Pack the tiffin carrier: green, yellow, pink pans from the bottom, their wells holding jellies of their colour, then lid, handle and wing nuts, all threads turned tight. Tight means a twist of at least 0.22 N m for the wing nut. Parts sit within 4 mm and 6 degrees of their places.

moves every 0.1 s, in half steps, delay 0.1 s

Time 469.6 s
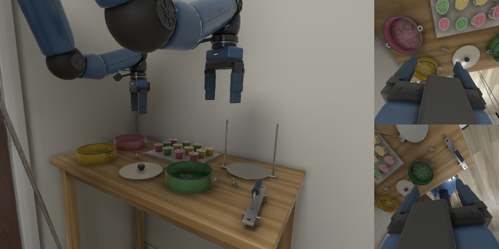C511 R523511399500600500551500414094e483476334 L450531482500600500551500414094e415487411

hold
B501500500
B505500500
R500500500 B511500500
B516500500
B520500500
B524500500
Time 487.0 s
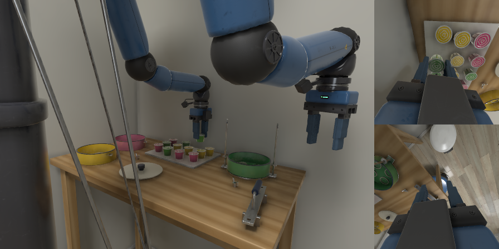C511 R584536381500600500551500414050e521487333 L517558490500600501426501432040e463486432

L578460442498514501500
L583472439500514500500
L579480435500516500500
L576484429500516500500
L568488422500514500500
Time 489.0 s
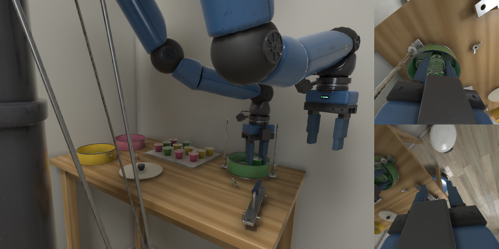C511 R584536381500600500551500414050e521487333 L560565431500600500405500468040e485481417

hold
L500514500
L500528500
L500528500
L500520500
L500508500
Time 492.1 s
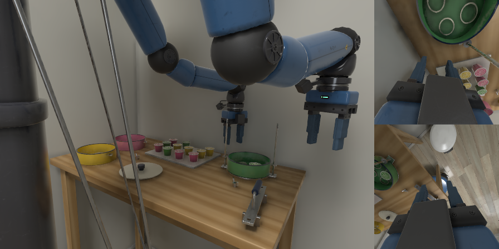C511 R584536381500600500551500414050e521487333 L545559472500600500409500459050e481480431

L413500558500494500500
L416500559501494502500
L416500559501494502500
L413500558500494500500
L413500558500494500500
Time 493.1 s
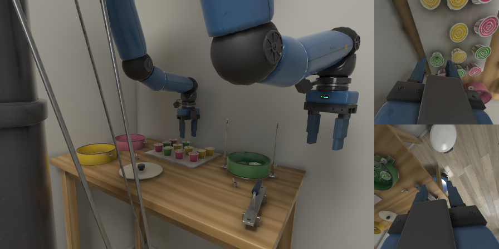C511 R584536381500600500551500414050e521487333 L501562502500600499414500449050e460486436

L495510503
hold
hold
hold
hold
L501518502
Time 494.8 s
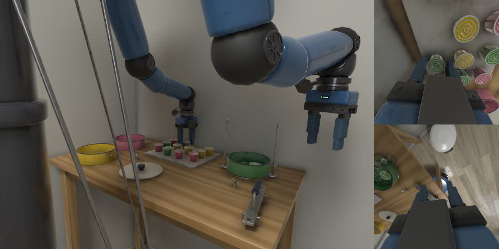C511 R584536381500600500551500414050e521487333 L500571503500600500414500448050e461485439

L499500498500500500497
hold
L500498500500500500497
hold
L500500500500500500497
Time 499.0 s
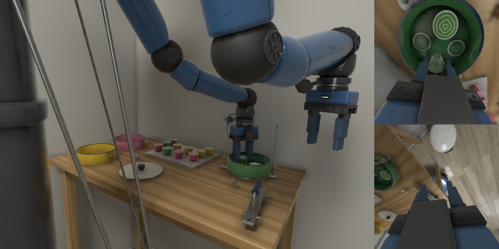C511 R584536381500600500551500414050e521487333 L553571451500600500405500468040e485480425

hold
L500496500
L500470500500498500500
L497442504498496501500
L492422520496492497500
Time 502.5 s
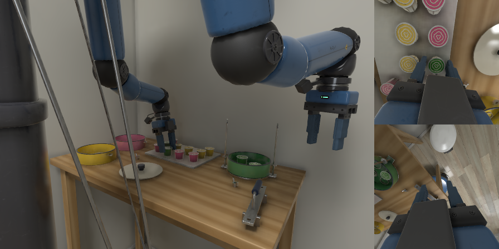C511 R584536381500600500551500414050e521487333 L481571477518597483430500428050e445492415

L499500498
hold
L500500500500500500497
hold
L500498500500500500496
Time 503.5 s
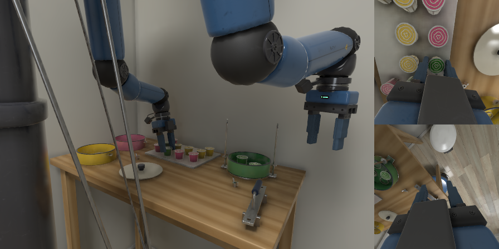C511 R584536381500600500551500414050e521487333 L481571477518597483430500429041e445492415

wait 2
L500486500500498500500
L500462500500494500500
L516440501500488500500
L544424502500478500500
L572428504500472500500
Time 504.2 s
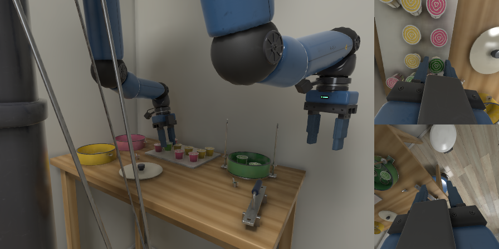C511 R584536381500600500551500414050e521487333 L483564477519597484434500425040e444492413

L591446507500470500500
L604464509498470501500
L609476507497470499500
L610482504499470498500
L611484501499470498500
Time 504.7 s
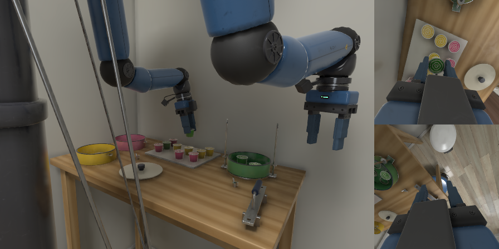C511 R584536381500600500551500414050e521487333 L507550479522597489457500410040e450491419

L609486489502470499500
L605488473502470499500
L599490456499470498500
L591494442499470498500
L583498430500470500500
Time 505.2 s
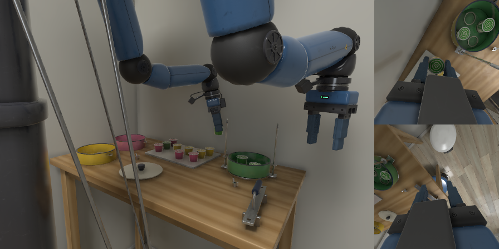C511 R584536381500600500551500414050e521487333 L537547474524597496484500401040e461489424

L578500424500468500500
L575506423499468498500
L573514424499470498500
L565536430499470498500
L554562443499470498500
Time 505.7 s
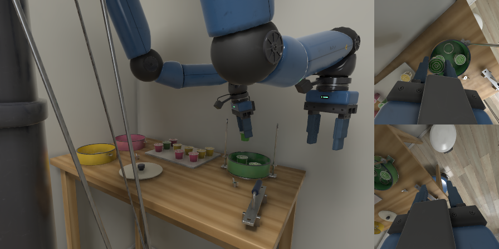C511 R584536381500600500551500414050e521487333 L559548453524597504513500401040e471487420

L534572462500476500500
L513566486500484500500
L502546499
L496520502
hold
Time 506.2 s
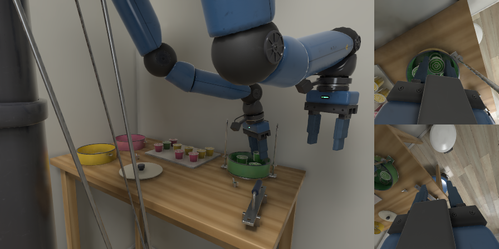C511 R584536381500600500551500414050e521487333 L567565444523597508532500405040e480483419

hold
hold
hold
L500514500
L500528500
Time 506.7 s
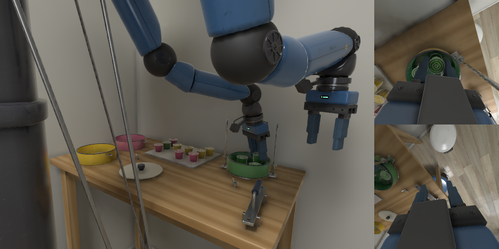C511 R584536381500600500551500414050e521487333 L567565445523597508531500405040e480483419

L500526500
L500518500
L500508500
L500502500
hold
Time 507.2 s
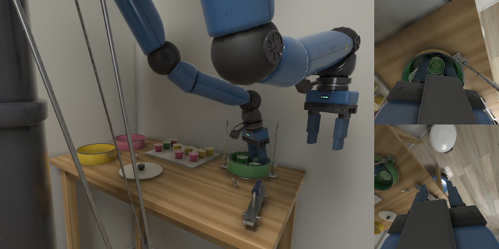C511 R584536381500600500551500414050e521487333 L567571445523597508531500405040e483482420

hold
L500502500500500500510
hold
hold
hold
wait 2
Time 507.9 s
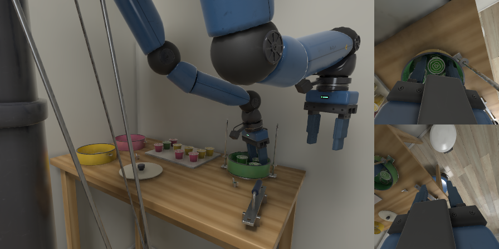C511 R584536381500600500551500414050e521487333 L567571445523597508531500405050e483482420

L500484500
L498458501
L493432508499500503500
L486416521
L475424542498500505500
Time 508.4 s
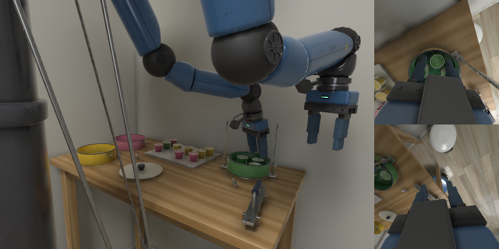C511 R584536381500600500551500414050e521487333 L566560446522597508531500405050e479484419

L459450568497502508500
L446476582497502508500
L432490578498500505500
L419496571498500505500
L411498559499502507500
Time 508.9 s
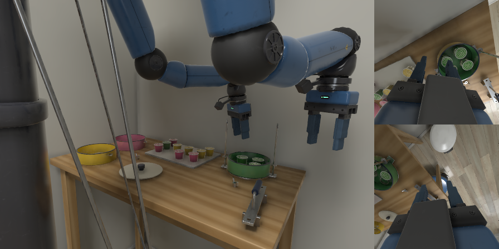C511 R584536381500600500551500414050e521487333 L552551465517598505531500405050e472486424

L407498550499502507500
L404500545499500507500
L401500544499500507500
L404500545499502507500
L404500545498502505500
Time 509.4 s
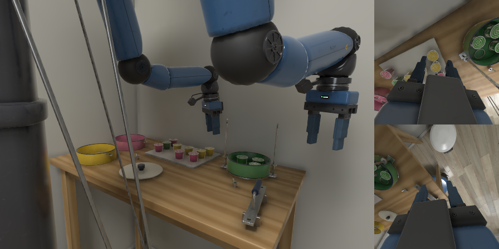C511 R584536381500600500551500414050e521487333 L525550478511599504529500404050e460489423

L403500543498500505500
L400502542499500507500
L403500543499500507500
L404502545499502507500
L404508545499502507500
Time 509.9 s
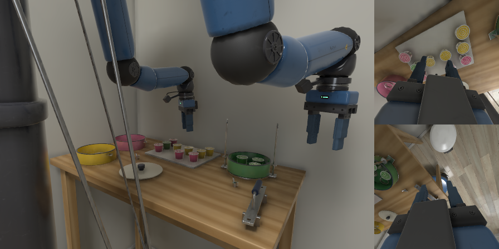C511 R584536381500600500551500414050e521487333 L499550491507600502528500404050e452491422

L408524540497500508500
L418544538499500507500
L440554528499502507500
L469554514
L491540505
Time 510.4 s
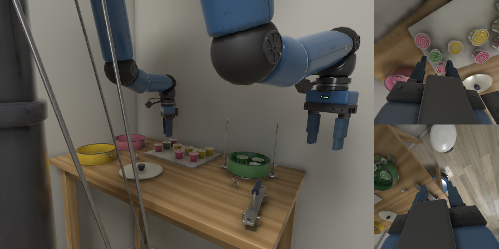C511 R584536381500600500551500414050e521487333 L478560500501600500527499404050e449490426

L500518500
hold
hold
hold
hold
L500518500
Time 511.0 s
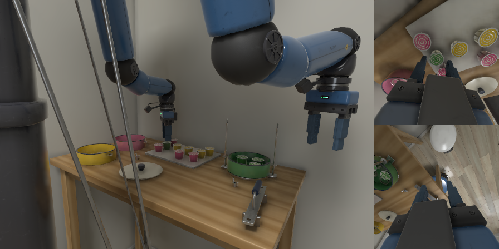C511 R584536381500600500551500414050e521487333 L477564500500600500527500404050e449490427

L500536500
L500534500
L500522500
L500510500
hold
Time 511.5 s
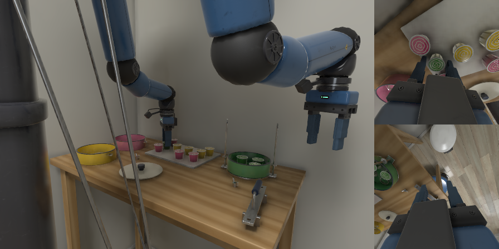C511 R584536381500600500551500414050e521487333 L477571500500600500527500404050e450490429

hold
hold
L500500500500500500497
L500500500500500500496
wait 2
L500500500500500500497
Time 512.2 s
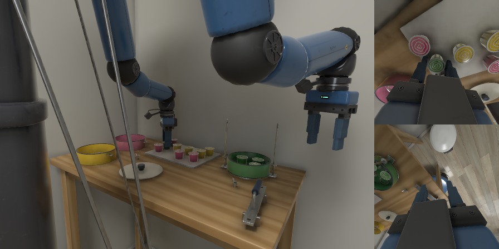C511 R584536381500600500551500414050e521487333 L477571500500600500527500404046e450489429

hold
L500498500500500500497
hold
L499496498500500500497
L501476497
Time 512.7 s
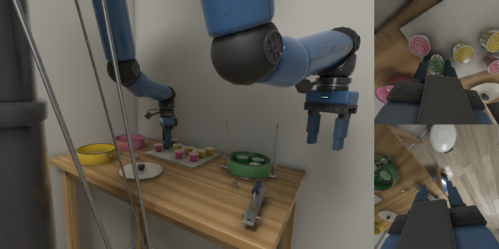C511 R584536381500600500551500414050e521487333 L477571500500600500527500404041e450489429

L504450494
L517434476500498500500
L533430454
L548446432
L557468419
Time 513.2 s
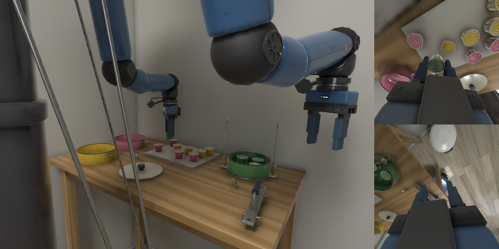C511 R584536381500600500551500414050e521487333 L483557493500600501528500404040e449491422

L562484412500498500500
L564494411
L562500412
L562500410
L563498409497498499500
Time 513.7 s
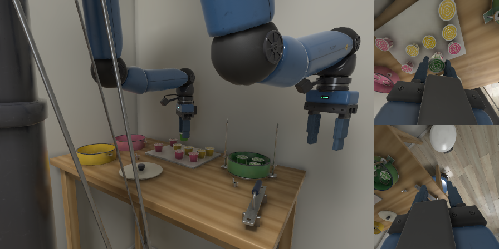C511 R584536381500600500551500414050e521487333 L500553469500600501529501404040e445492411

L563500409
L564500411
L564498411500498500500
L567498412
L570500417
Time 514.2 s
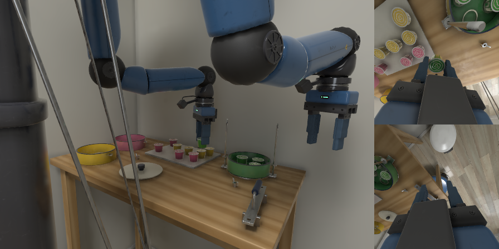C511 R584536381500600500551500414050e521487333 L517553445499600501530501405040e445492410

L578500424
L587498437497498499500
L592500473
L590504508499498498500
L567524533
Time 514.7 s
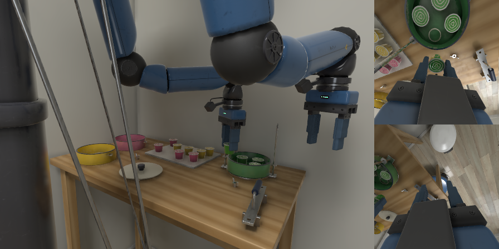C511 R584536380500600500551500414050e521487333 L539553431499600500531501405040e459490412

L539546545
L516554532
L502550512
L498530501
L499508498
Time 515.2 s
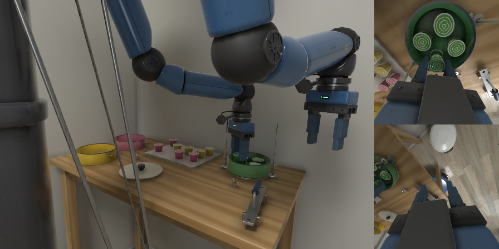C511 R584536381500600500551500414050e521487333 L546565438499600500532500405040e472487417

hold
hold
hold
L498514501
L497528499
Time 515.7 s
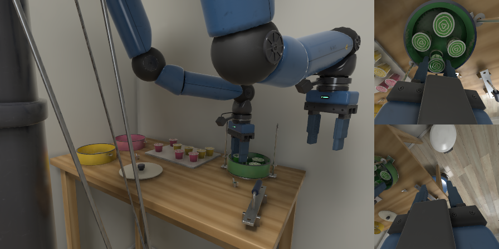C511 R584536381500600500551500414050e521487333 L547566438500600500532500405040e472487417

L499528498
L500518500
L500508500
L500502500
hold
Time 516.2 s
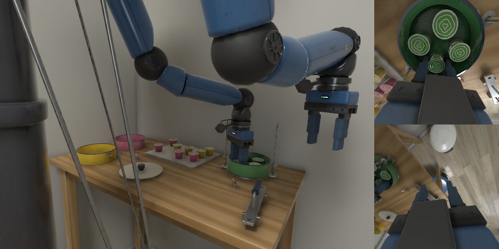C511 R584536381500600500551500414050e521487333 L546571438500600500532500405040e474486417

hold
L500500500500500500510
hold
hold
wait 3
L500484500
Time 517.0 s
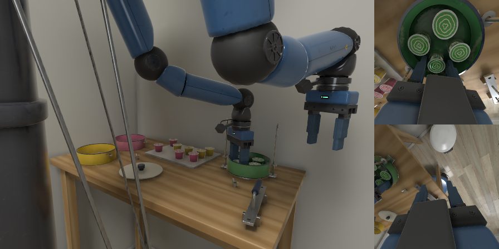C511 R584536381500600500551500414050e521487333 L546571438500600500531500405050e474486417

L500458500
L498432501
L500412504
L509406518501504502500
L520416539499508503500
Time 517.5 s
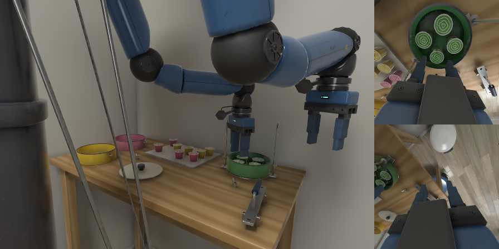C511 R584536381500600500551500414050e521487333 L547557438500600500532500405050e470487416

L527440565498510501500
L527472587500514500500
L503494593500518500500
L465500585500518500500
L431504567502518499500
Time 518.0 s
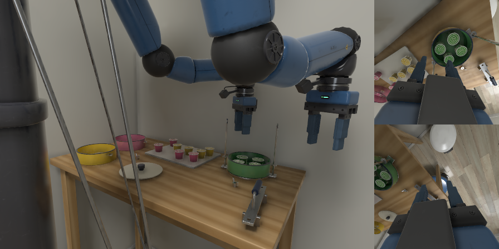C511 R584536381500600500551500414050e521487333 L551544456500600500520500402050e478483424

L407506546502518499500
L397510528500518500500
L397512519501516502500
L398514516501516502500
L397516515501518502500
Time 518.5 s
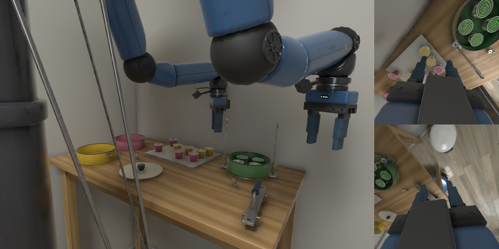C511 R584536381500600500551500414050e521487333 L527547469500600500503500400050e462489423

L396516513500518500500
L396514513500516500500
L396514513501516502500
L396516513501518502500
L396516513500518500500
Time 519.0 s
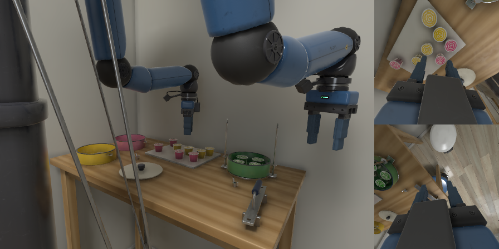C511 R584536381500600500551500414050e521487333 L499551473500600500487500401050e446492413

L396514513500518500500
L396514513501518502500
L397514515501516502500
L397514515501516502500
L396516516501518502500
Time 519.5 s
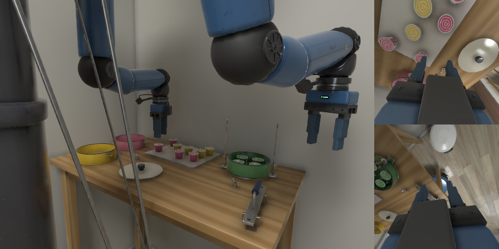C511 R584536381500600500551500414050e521487333 L470555476500600500470500404050e440492403

L396516516501518502500
L395514514501518502500
L397514515501518502500
L396514516501518502500
L397514515501516502500
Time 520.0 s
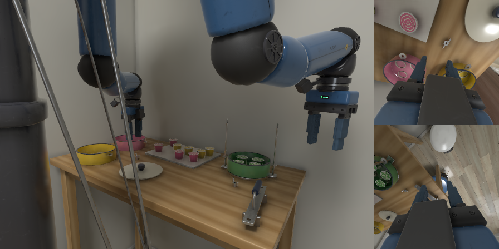C511 R584536381500600500551500414050e521487333 L442559480500600500455500411050e442492401

L404514514501516502500
L426514513501512502500
L457518509499506503500
L480514506
L494506501500502500500
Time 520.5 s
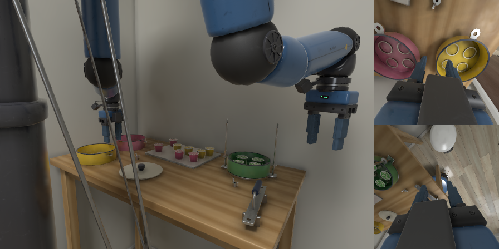C511 R584536381500600500551500414050e521487333 L420563483500600500444500417050e443492407

hold
hold
hold
hold
L498524501500500500497
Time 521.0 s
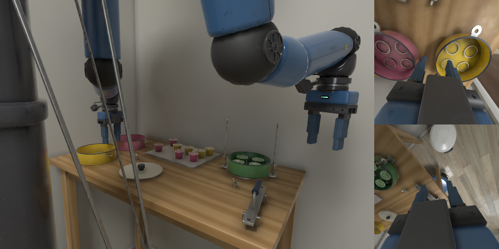C511 R584536381500600500551500414050e521487333 L419564483500600500443500418050e443492408

L500546500500500500496
L500544500
L500528500
L500514500500500500497
hold
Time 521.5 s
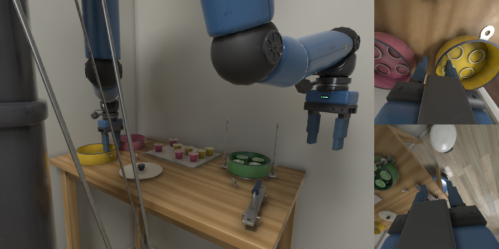C511 R584536381500600500551500414050e521487333 L419573483500600500443500418043e442492410

L500498500501500502497
hold
L500500500500500500497
hold
L500500500500500500497
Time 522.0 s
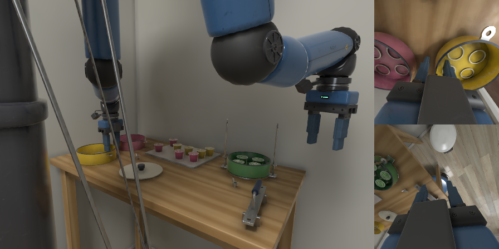C511 R584536381500600500551500414050e521487333 L419573483500600500443500418037e442492410

hold
L500498500500500500497
hold
L499500498500500500497
hold
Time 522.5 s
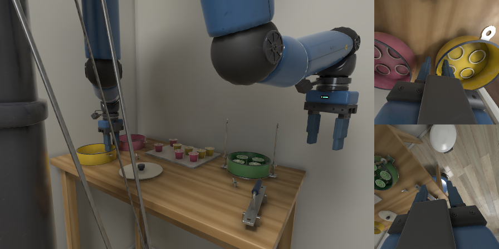C511 R584536381500600500551500414050e521487333 L419573483500600500443500418028e442492410

L500500500500500500472
hold
hold
hold
L500496500
L500476500
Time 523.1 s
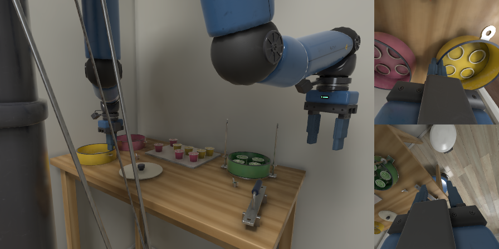C511 R584536381500600500551500414050e521487333 L419573483500600500443500418005e442492410

L502450499
L512426498500498500500
L529410496
L558420495498498501500
L584440493
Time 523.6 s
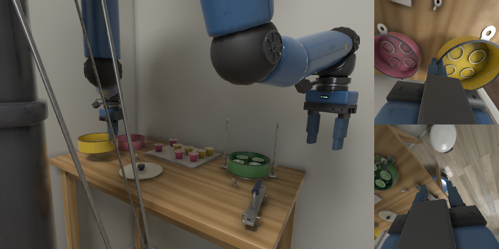C511 R584536381500600500551500414050e521487333 L422558483500600501444501417004e443492406

L597454493499498498500
L601460491499498498500
L602462493
L601462491499498498500
L601462491
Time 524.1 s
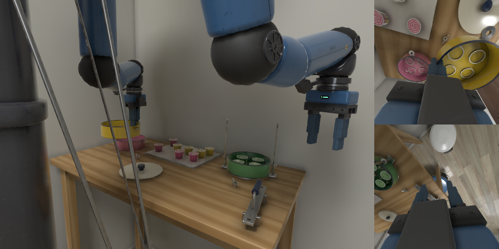C511 R584536381500600500551500414050e521487333 L448545481499600500446500416004e442492401

L602462493500498500500
L602462493498498501500
L604460492497498499500
L605460493499498498500
L603462494501498497500
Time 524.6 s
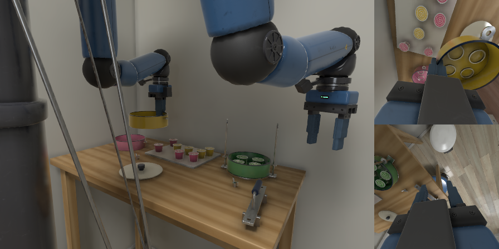C511 R584536381500600500551500414050e521487333 L476534478499600500448500415004e442492408

L602462493503498496500
L604460492503498496500
L605460493502498495500
L605460493504498494500
L605460493504498494500
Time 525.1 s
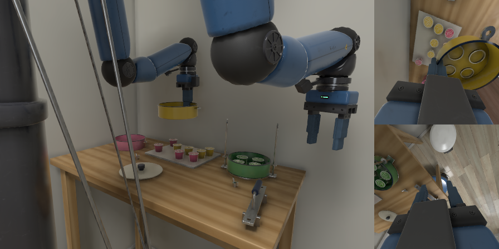C511 R584536381500600500551500414050e521487333 L504524476502600503450504414004e451491418

L606460492504498494500
L605460491501498493500
L602462488
L601470477
L601480464496498500500
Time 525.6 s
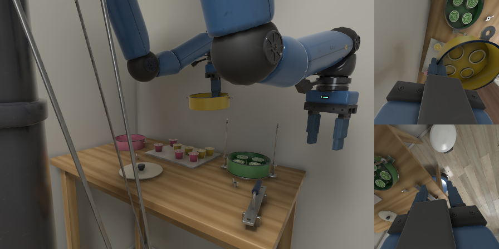C511 R584536381500600500551500414050e521487333 L532514474507600506452509413004e468486427

L595490453495498503500
L591498446493498508500
L586514444495498507500
L576532452496498505500
L545564470496498505500
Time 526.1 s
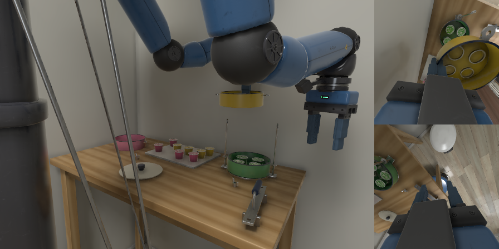C511 R584536381500600500551500414050e521487333 L558513461503600502453503412004e487478428

L518586486496498505500
L501582497
L496560502
L496532500
L497508499
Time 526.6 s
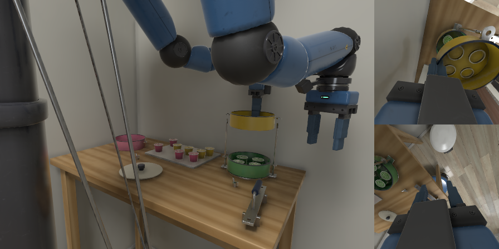C511 R584536381500600500551500414050e521487333 L565532457500600500455500411004e490476427

hold
hold
hold
L498500501
L498504501499500503500
